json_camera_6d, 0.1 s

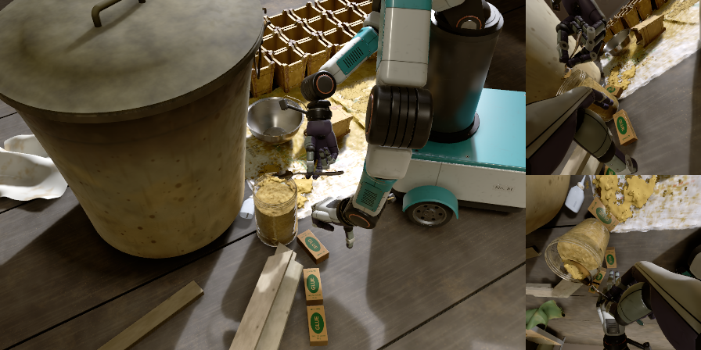R 119 -5 1341, -19 79 -59, 28 62 73, 0, tips 15 41 121, 24 53 121, 6 55 122, -8 29 64, -17 31 56. L 175 134 1361, 4 69 73, 61 56 -56, 93, tips 15 10 122, 24 -103 119, 7 -105 122, -9 -31 78, -18 -32 70. Camera 1204, -4 -69 -72
{"right": {"position": [0.119, -0.005, 1.341], "rotation": [-0.940, 0.030, 0.339, 0.283, 0.618, 0.733], "gripper": 0.000, "thumb": [0.015, 0.041, 0.121], "index": [0.024, 0.053, 0.121], "middle": [0.006, 0.055, 0.122], "ring": [-0.008, 0.029, 0.064], "little": [-0.017, 0.031, 0.056]}, "left": {"position": [0.175, 0.134, 1.361], "rotation": [0.794, -0.464, 0.393, 0.606, 0.560, -0.565], "gripper": 0.093, "thumb": [0.015, 0.010, 0.122], "index": [0.024, -0.103, 0.119], "middle": [0.007, -0.105, 0.122], "ring": [-0.009, -0.031, 0.078], "little": [-0.018, -0.032, 0.070]}}

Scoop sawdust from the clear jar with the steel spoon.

{"right": {"position": [0.109, 0.003, 1.324], "rotation": [-0.887, 0.129, 0.443, 0.419, 0.626, 0.657], "gripper": 0.000, "thumb": [0.017, 0.052, 0.116], "index": [0.022, 0.047, 0.118], "middle": [0.006, 0.051, 0.120], "ring": [-0.008, 0.029, 0.063], "little": [-0.017, 0.031, 0.057]}, "left": {"position": [0.175, 0.134, 1.361], "rotation": [0.794, -0.464, 0.393, 0.607, 0.560, -0.565], "gripper": 0.093, "thumb": [0.015, 0.010, 0.122], "index": [0.024, -0.104, 0.119], "middle": [0.007, -0.105, 0.123], "ring": [-0.009, -0.031, 0.077], "little": [-0.018, -0.032, 0.070]}}
